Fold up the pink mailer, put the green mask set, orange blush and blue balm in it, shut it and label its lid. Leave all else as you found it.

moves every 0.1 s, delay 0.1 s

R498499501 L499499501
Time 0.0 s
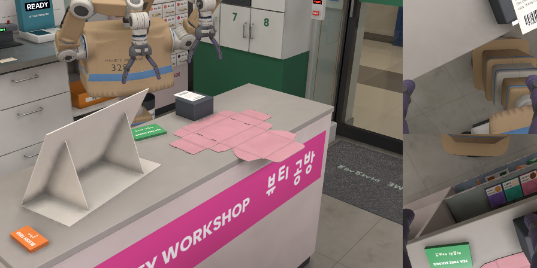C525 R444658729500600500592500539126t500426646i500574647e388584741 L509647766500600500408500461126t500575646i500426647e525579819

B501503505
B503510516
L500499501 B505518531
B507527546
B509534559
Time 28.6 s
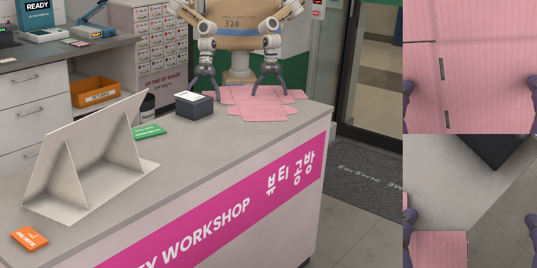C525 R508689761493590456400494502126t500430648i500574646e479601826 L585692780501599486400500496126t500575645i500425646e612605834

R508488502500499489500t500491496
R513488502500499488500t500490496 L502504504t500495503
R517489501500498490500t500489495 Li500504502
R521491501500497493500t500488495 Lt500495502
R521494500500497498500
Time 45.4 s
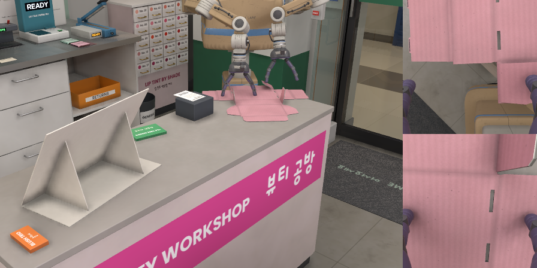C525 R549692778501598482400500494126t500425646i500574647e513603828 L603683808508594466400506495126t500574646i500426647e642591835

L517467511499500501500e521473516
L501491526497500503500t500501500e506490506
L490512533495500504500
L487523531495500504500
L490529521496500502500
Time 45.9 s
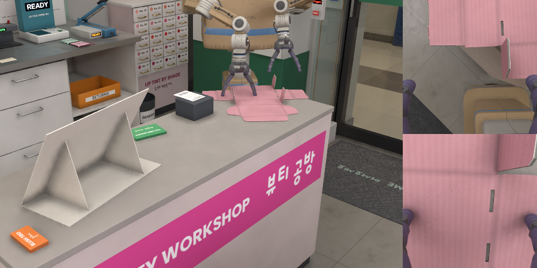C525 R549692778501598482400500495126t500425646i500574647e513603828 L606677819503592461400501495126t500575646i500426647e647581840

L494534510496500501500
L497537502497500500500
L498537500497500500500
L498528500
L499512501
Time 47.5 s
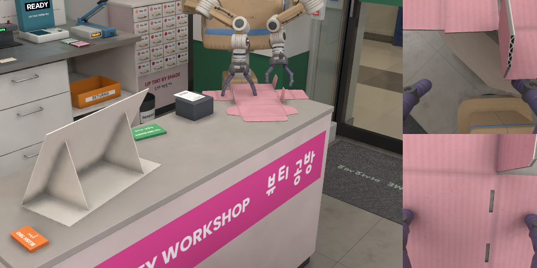C525 R549692778501598482400500495126t500425646i500574647e513603828 L602693818502588452400500495092t500557646i500448646e635597833

L496479487t500493500i500512500
L497479481t500493500i500512500
L497481479t500492500i500512500
Ri500500499 L497486479501499501500t500492500i500512500
L497490480t500491500i500505500
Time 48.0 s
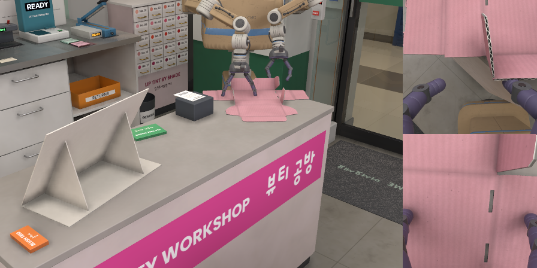C525 R549692778500598482400499496126t500424646i500574648e514603828 L600684810502587451400500496065t500546646i500465646e638589835

L498494482502499500500t500489500i500505500
L498494489502499500500t500488500
Rt500507503 L497491500502499500500t500488500
L498482504502499501500t500497499i500506499
L500471500503499501500t500489497i500518495
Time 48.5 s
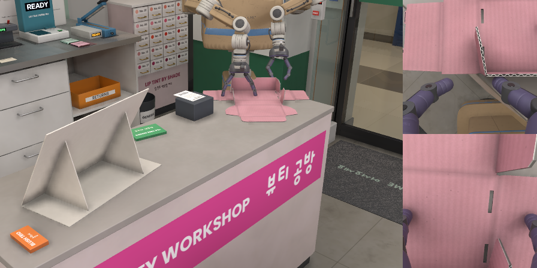C525 R549692778500598482400499496126t500424645i500574646e514603828 L599680804502589454400500496043t500533646i500473647e641587836

L501471487t500482494i500528489
L501482472t500483495i500522491
L500492462499500500500t500504502i500486504
Rt500508503 L500498460498500499500
L499499460e489507496
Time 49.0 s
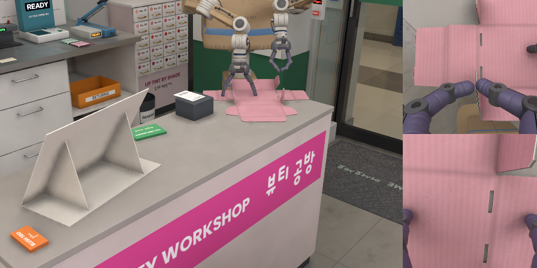C525 R549692778500598482400499496126t500424646i500574646e514603828 L599670793502590457400500495004t500516642i500495639e643583838

L499499459497500500500e487508495
L498499459
L499501461497500500500
L498506466
L498512472
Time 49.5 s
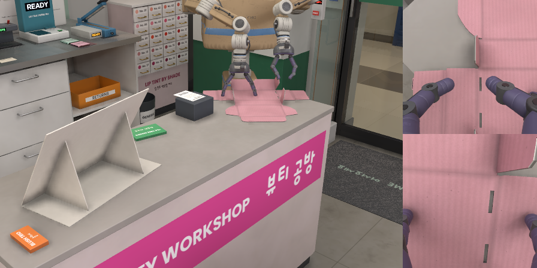C525 R549692778500598482400500496126t500424646i500574646e513603828 L599670771502589454400500495037t500527646i500474646e636588835

L496513482
L493506493
L493501500
L496499502
hold
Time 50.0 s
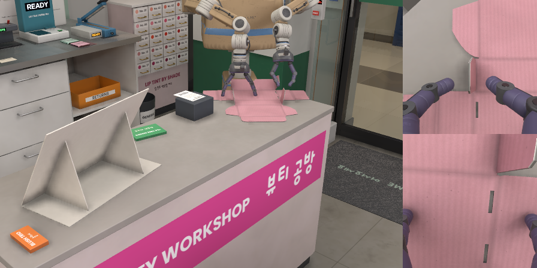C525 R549692778500598482400500496126t500424646i500574646e514603828 L597674762502588453400500495037t500527646i500474646e629594833

L499499501
hold
hold
hold
R497506506497498504500i500500501 L500508493497503500500t500495500i500505500
R497506507494499504500 L500516485495505500500
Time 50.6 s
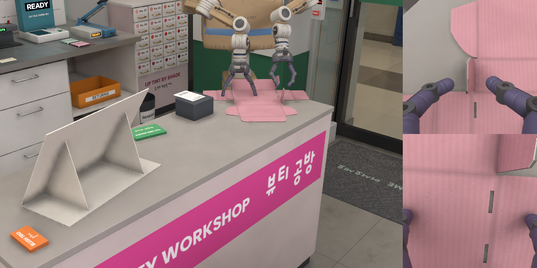C525 R549692778500598482400500496126t500424646i500574646e514603828 L596675762502588453400500495037t500527646i500474646e628594833

R497507507493499504500 L500517486496503500500
R497507507492498504500t500509502 L500514490t500496500i500505500
R497507507492499504500 L499511494t500496500i500505500
R497507507493499504500 L499506497t500496500
R497508507492499504500i500499500 L500502500499500500500t500496500i500505500
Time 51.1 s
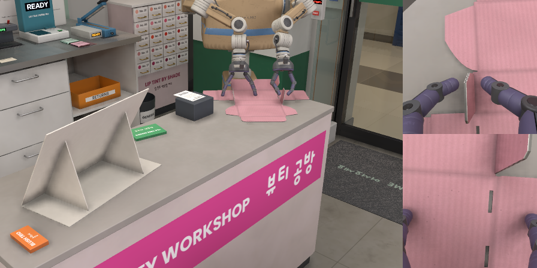C525 R549692778501594467400499497126t500424645i500575647e508601827 L596683755500586449400500499023t500520646i500480646e626602832

R497508506493499504500t500509504 L500499501t500496500i500505500
R497507506497499505500t500510504 Lt500496500
R497507505500499505500i500498500 Lt500496500i500505500
Lt500496500i500505500
Rt500511504 Lt500496500i500505500
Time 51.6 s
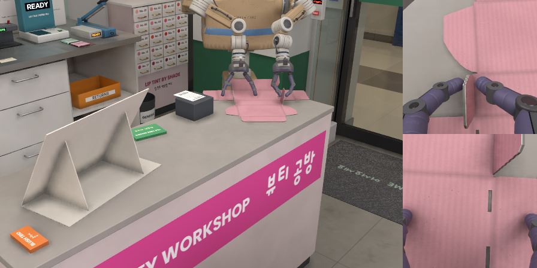C525 R549692779501590457400499497126t500424645i500574647e506600826 L596684754500586448400500499010t500514646i500487647e626602832

L500497503499500500500t500496500i500505500
Rt500512504 L500496505498500500500t500496500i500505500
Rt500512505 L499495506498500500500t500496500i500505500
L498493508497500500500t500499500i500501500
Rt500512505i500498501 L499493510496500500500t500497498i500507496
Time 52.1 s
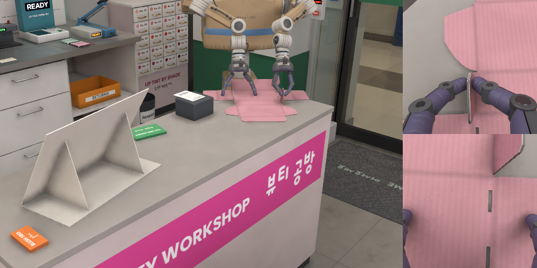C525 R549692779501590457400500497126t500424645i500575646e506600826 L596683756500585447400500499001t500509646i500492647e628601832

Rt500512504 L499492512495500500500t500493496i500512493
Ri500497501 L498492514495500500500t500491495i500515492
L497493515495500500500
L498494516494500500500t500491496i500513494
L499495517494500500500
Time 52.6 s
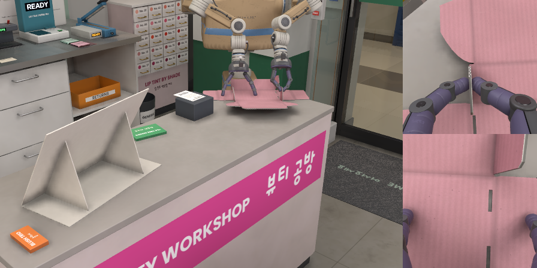C525 R549692779501590457400500496126t500424646i500574646e505600826 L595680761500579439400500499000t500509645i500494646e633597833

L499496518494500500500
L499499519494500500500i500514493
L499501518495500500500
L499503518495500499500
Ri500498501 L499506517495500499500
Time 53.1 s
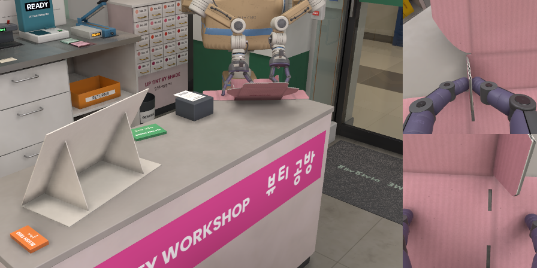C525 R549692779502590457400500495126t500424646i500574646e505600826 L595679769500571430400499499000t500508645i500493646e636596833

L499507516495500500500
Ri500498502 L500509514496500500500
L500509512497500499500
L500509510498500499500
Rt500512504 L499509508498500500500
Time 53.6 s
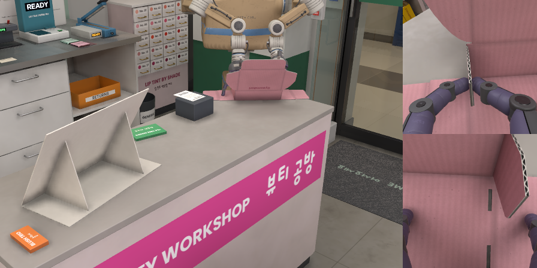C525 R550692779502590457400500496126t500424646i500574647e506600826 L595682776500564423400500499000t500508645i500494646e635599832

L500506505
Ri500498500
hold
hold
R494488507i500498500
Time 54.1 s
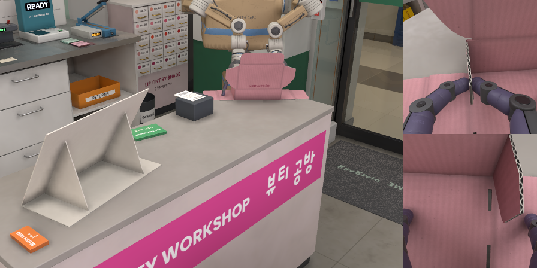C525 R549692779501590457400500496126t500424646i500574647e506600826 L595683778500562422400499499000t500508645i500494646e634600832

R491469513
R493455514500501502500t500501500i500501499
R492455514502503499500t500492497
R491468512508510493500t500491497
R489483510514517487500t500493498i500501500 Lt500491496i500512495
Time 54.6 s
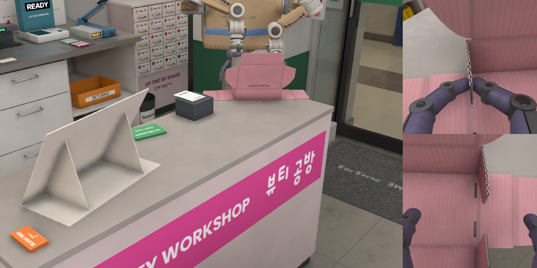C525 R546674785500592460400500499126t500430648i500573646e501589828 L595683778500562422400499499000t500508645i500494646e634600832

R489493507516519483500
R489498505516520482500
R490502505516520482500
R491504505516520481500 L500503502
R491505504516520481500
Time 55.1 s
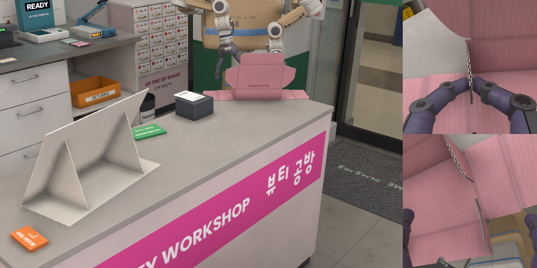C525 R541673789521597485411526539126t500425647i500574646e483592827 L595683778500562422400499499000t500508645i500494646e634600832

R491506504516520482500
R491507504515520482500
R491507505515520482500
R491507505516520481500
R491507505516520481500
